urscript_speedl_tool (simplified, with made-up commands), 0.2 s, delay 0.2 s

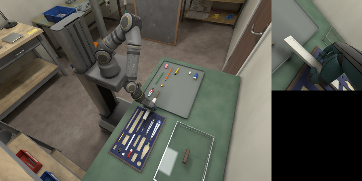R 8 755 431, 0 100 0, 88 0 -48, 9, tips 14 23 90, 15 52 92, 6 37 58. Base. Camera 799, -8 79 61, 99 11 0

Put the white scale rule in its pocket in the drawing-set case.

speedl(in_tool([-0.149, -0.069, 0.051, 0.02, 0.04, 0.04]), a=5)
rq_move(236)
set_thumb([0.000, 0.000, 0.000])
set_index([0.000, 0.000, 0.000])
set_middle([0.000, 0.000, 0.000])
set_base([0.000, 0.000, 0.00])
